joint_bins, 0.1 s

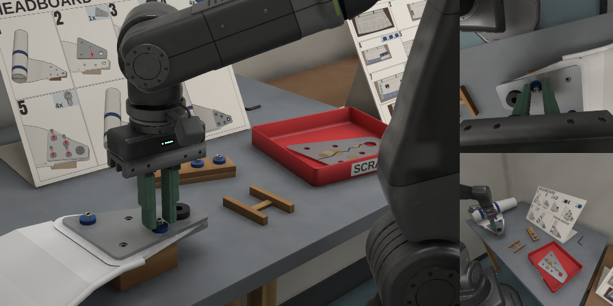R joints -63 6 104 0 69 56, 262 252 76, 0 0 -100, -12 99 0, 18. Torso joints 319. Base. Camera -519 575 530, 81 -44 -40, -47 -88 1

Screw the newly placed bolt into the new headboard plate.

128 128 128 128 128 83 41 128 128 128 128
